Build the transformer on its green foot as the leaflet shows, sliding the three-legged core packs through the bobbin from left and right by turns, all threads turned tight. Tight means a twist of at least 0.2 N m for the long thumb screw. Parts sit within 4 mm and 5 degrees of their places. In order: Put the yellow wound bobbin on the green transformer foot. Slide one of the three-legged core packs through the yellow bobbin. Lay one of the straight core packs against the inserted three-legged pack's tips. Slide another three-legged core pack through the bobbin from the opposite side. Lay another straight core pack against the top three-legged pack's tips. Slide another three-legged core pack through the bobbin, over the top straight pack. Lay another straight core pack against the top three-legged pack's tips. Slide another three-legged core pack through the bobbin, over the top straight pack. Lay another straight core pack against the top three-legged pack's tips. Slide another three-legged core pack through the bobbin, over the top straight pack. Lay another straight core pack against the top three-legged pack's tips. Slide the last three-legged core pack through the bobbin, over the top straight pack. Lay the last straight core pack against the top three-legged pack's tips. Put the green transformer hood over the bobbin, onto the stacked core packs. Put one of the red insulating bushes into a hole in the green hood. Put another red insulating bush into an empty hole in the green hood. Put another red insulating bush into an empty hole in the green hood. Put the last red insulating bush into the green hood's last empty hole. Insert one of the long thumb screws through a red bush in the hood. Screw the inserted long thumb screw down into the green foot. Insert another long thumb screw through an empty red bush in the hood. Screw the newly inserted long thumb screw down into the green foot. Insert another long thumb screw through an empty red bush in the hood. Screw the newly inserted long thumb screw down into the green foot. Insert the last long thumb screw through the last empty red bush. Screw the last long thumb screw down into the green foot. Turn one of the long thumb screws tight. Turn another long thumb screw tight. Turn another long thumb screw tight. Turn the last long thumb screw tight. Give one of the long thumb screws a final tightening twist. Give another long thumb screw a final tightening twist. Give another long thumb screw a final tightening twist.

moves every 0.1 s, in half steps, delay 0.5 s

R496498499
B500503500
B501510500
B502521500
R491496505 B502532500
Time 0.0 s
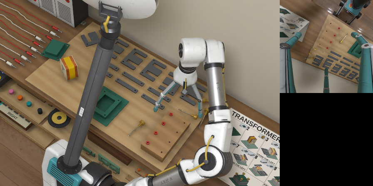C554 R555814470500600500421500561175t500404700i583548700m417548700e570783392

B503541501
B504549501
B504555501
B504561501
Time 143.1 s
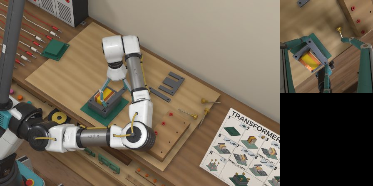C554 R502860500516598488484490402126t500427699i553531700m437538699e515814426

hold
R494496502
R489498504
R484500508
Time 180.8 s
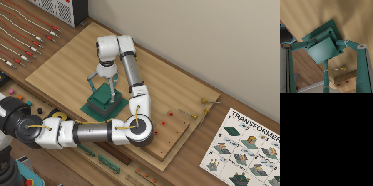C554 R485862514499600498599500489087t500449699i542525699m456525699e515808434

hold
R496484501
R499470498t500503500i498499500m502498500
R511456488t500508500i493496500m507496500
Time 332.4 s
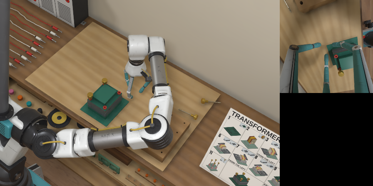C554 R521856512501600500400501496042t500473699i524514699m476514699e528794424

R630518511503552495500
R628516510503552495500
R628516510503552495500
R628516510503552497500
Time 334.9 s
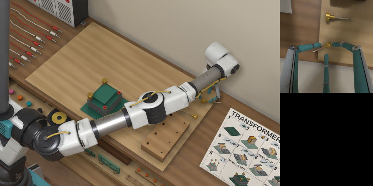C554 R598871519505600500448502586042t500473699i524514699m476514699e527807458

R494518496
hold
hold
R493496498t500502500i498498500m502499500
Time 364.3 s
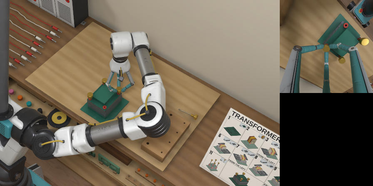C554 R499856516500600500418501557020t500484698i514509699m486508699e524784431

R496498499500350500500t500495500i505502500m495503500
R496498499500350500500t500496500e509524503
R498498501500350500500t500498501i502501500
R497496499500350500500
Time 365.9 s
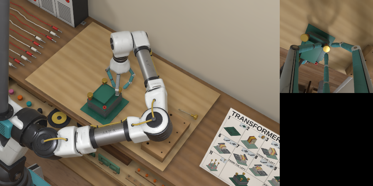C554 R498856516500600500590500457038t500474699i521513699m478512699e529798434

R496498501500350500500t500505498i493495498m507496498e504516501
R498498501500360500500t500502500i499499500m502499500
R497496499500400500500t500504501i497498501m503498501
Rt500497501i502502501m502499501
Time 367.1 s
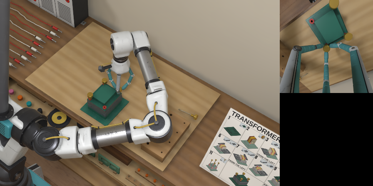C554 R499857516500600499511501599021t500484699i515509699m486508699e531803435

Rt500509497
R496496501500510500500t500510497i485492495m515492494
R496496501500554500500
R496496501502600499500i484492495m516492494e499494492
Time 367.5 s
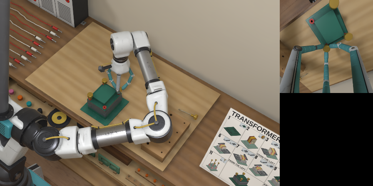C554 R499857515500600499511501599020t500484698i515509698m486508699e531803435

R496496501502634499500t500511497i484492494m516491494
R496496499500646500500i483492494e497484491
R498496501500650500500t500513496i481491493m518490493
R498496501500650500500t500514495m519490492
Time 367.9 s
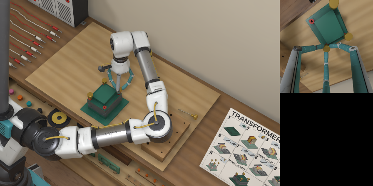C554 R499857516500600499515501599020t500484698i515508698m486508699e531803436

R498496501499650498500e497486491
R498496501500650500500
R498496501500650500500
R498498501500650500500e497486492
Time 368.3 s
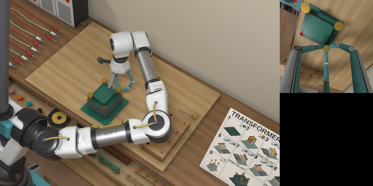C554 R498857515500600500580500561019t500484698i515508699m486507699e530800434

R498496501500650500500
R497496499499650498500
R497496499499650498500e495482491
R497496499499650498500
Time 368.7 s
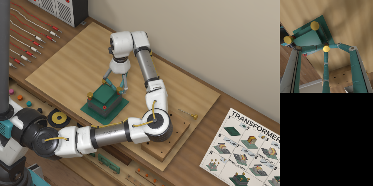C554 R498857516500600500597500476019t500484698i515508699m486507699e529798434

R497496499500650500500
R499496498500650500500e494482489
R497496499500648500500
R497496499499648498500
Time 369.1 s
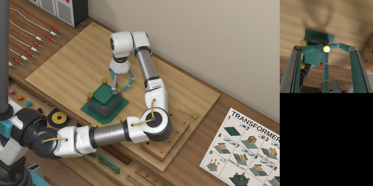C554 R498857516500600500542500409019t500485698i514508699m486507699e529795433

R497496499500650500500e492480494
R497496499500650500500
R497496499500650500500
R497496499500650500500t500513496i480491492m520490492e491480497
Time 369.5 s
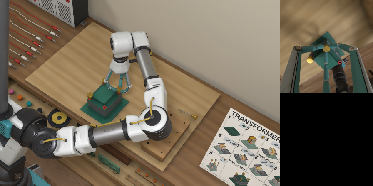C554 R499857516500600500455500411019t500485698i514508699m486507699e527791432

R496496499500650500500
R496496499500628500500t500509497i486493495m514493495
R496496499500542500500t500503499i496498499m504498499
R496496499500450500500t500499500i501500500m499500500e504510501
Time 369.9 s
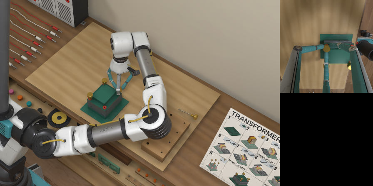C554 R499857516500600500402500479019t500485698i514508699m486508699e526787431

R496496499500386500500t500499500i501501500m499501500
R497498499500364500500t500499500i502501500m499502500
R497498499500358500500t500499500i502501500m499502500e511526502
R498498501500358500500t500495500i505503500m495503500
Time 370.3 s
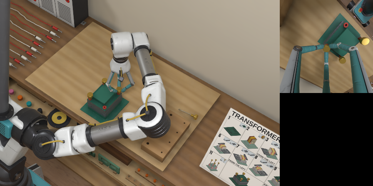C554 R499857516500600500418500557020t500484698i515508699m486508699e525784430

R496496501500358500500t500494500
R496498499499358498500m496502500e508522506
R498500501502356499500t500498501i502501501
R497498499502356499500t500499501e506520500
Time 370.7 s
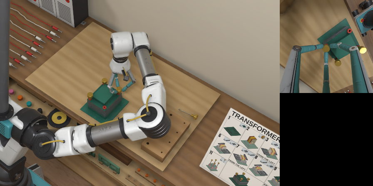C554 R499857516500600500400500499024t500482699i516510699m483509699e526788431

R497496499500356500500m500501500
R497498499500358500500
R496498501500358500500e508522504
R497498499500358500500
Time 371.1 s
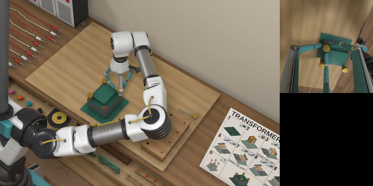C554 R499857516500600499435500424036t500476699i521512699m479512699e527791432

R497496499500356500500e504514501
R497498499500356500500
R498498501500356500500
R496498501500358500500t500503500i496498500m502498500
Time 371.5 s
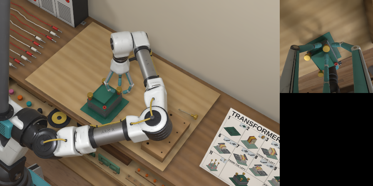C554 R498857516500600500515500401038t500475700i522513700m479513699e529795433

R496498501500358500500t500509500i492495500m507496500e505518503
R496498499500356500500t500502500i497498499m502498500
R497496499500356500500t500508498i490494497m510494498
R497498499500368500500t500504500i496498500m503498500e505520503
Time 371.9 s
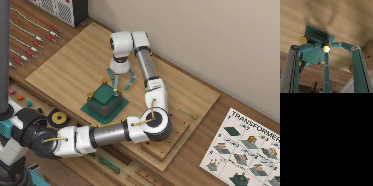C554 R499857516500600500585500447038t500475700i522513700m479513699e529797434

R498498501500410500500i501501501m499501501
R497498499500454500500t500503499i496496499m505499499
Rt500509496i488491494m514493495
Rt500515494i480488491m522488491
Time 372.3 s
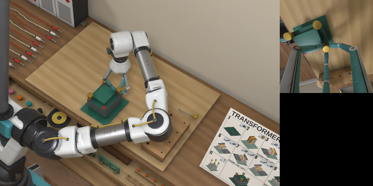C554 R498857516500600500596500529026t500480699i516509699m483510699e530800435

Ri481490492m520489492
Rm519489492
R497496499500512500500
R497496499500554500500e498492494
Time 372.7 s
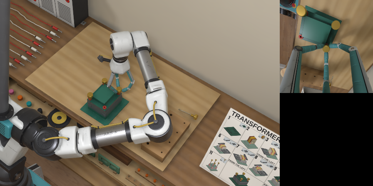C554 R498857516500600500570500572022t500483699i514508699m485509699e530802435

R497496499500598500500
R498496501500630500500
R496496501500642500500e497488492
R496496501500646500500i481492493m518487492
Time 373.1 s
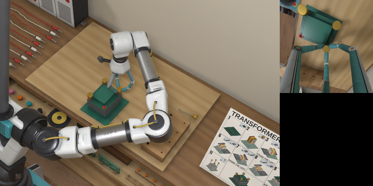C554 R498857516500600500569500572019t500484698i513508699m486508699e530802435

R496496499499646498500
R496496499499646498500e497486491
R497496499500646500500
R497496499502646499500e494484489
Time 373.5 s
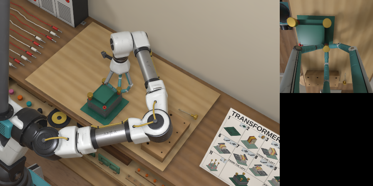C554 R499857516500600500597500523019t500484698i514507699m486509699e530799434

R497496499500646500500
R496496499499646498500e494480494
R496498501500646500500
R496496501500646500500
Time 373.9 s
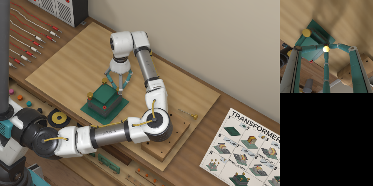C554 R499857516500600499580500440019t500484698i514508699m486509699e529796433

R496496501500646500500e495484491
R496496501500648500500
R496496501499648498500i481492493m518486491
R496496501499646498500e494482494
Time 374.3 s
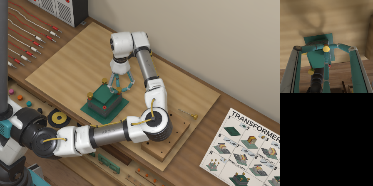C554 R499857516500600500505500400019t500484698i513508699m486508699e528793433

R496496501500646500500
R498496501500646500500e491478492
R498496501500646500500
R496496501500646500500
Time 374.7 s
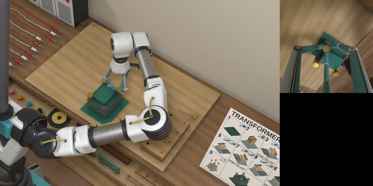C554 R499857516500600500427500432019t500484698i514508699m486509699e527790432

R496496501500626500500t500510497i486495496m513491495
R498496501500544500500t500503499i496499499m504497499e497494497
R497496499500454500500t500499500i500501500m499500500
R496496499500392500500t500499500i500502500m498500500
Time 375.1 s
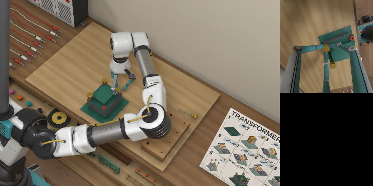C554 R499857516500600500401500513019t500484698i514508699m486508698e525786431

R497498499500370500500t500499500i501501500m498501500
R497498499502364499500t500498500i502501500m498501500e511526501
R497498499502362499500t500495500i505503500m495503500
R496496499502362499500t500494500i505503500m495503500
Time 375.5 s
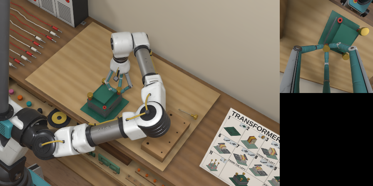C554 R499857516500600500422500563021t500483699i516507699m486509699e524784431

R497498499499362498500e508520504
R498498501499362498500t500498501
R498498501500362500500m499501501
R496498499500364500500e508520499
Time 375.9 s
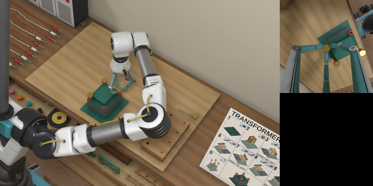C554 R499857516500600500400500492026t500480699i517510699m483510699e526788431

R497498499500364500500
R497496499500364500500
R497498499500362500500
R497498499500362500500e509520501
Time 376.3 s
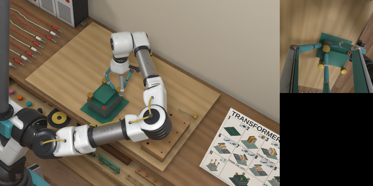C554 R498857516500600500439500421037t500475699i522512700m479512699e527791432

R497498499500362500500
R496496499502362499500
R498496501500362500500t500504500i497498500m503498500e506518498
R498498501500364500500t500510500i492496500m508495500
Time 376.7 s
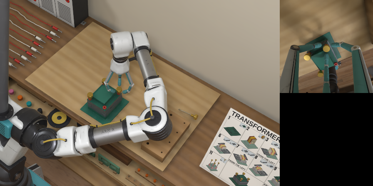C554 R498857516500600500516500401038t500475700i522512700m478513700e529795433

R497496499500364500500t500503499i496498499m504497499
R496498499500362500500t500508497i489494496m511493496e506518498
R497498499500372500500t500504500i497498500m504498500
R496498501500412500500t500504500i496497499m505498499
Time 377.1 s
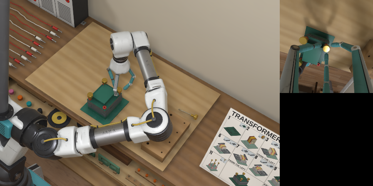C554 R498857516500600500583500445037t500475700i522512700m478513700e529798434

Rt500509497i489491496m513495496
R498498501t500515494i481487491m521490491
Rt500512496i485488494m518493493
Rt500513495i484487493m520492492
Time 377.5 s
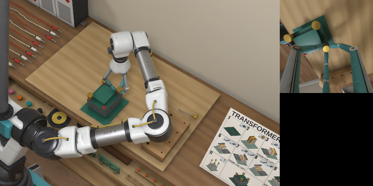C554 R499857516500600500597500523021t500483698i514509698m485507698e530800434

R497496499500508500500t500519493i477483489m527489489
R497496499500542500500t500531486i463475479m540481478
R496496499500578500500t500534484i459473475m544479475e498492494
R496496501500604500500i458473475m544477475
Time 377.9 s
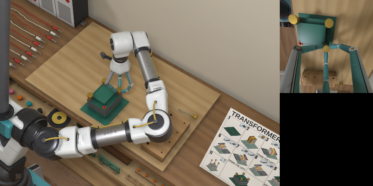C554 R499857516500600500587500550019t500484698i513509698m485506699e530801435

R496496501499614498500i456474474m542476475
R497496503499616498500i456476475m540474476e497488492
R497496503500618500500t500534485i455477475m539474476
R497496503502618499500
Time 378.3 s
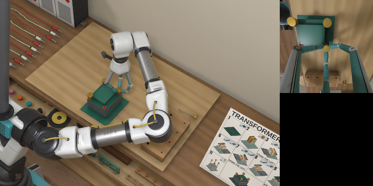C554 R499857515500600500595500531018t500485698i514508698m488508698e530800434

R499496503500618500500i454478474m539472476
R499496503500618500500i452482474m536468476e497488492
R501496502500614500500i450485474m532465477
R501496502499598498500i449487474m531463477
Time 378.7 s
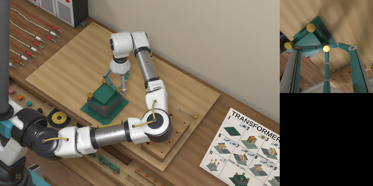C554 R498857515500600500593500464018t500485697i515506698m489509698e529798434

R501496502499578498500i448488474
R500496500499556498500i448489473m530461476
R500496500502538499500
R500496500502528499500t501533486i447490474m530459476
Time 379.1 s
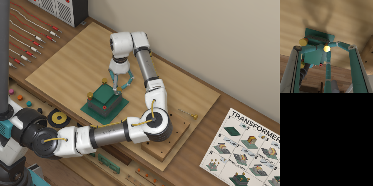C554 R498857516499600500549500413018t500485697i517502698m493513698e529796433

R500496500500524500500e498494494
R500496500500522500500t501533486i447492474m529458475
R500496500500522500500t501533485i447492473m530457474
R499496498500522500500
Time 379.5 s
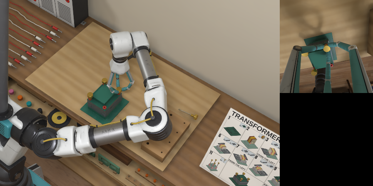C554 R498857516500600500513500401018t500485697i517503698m493513698e529795433

R497496499500522500500t501533486
R496498499500496500500t501533486i452488475
Rt501533485i456485476m538463473
Rt500534485i495479495m539496482
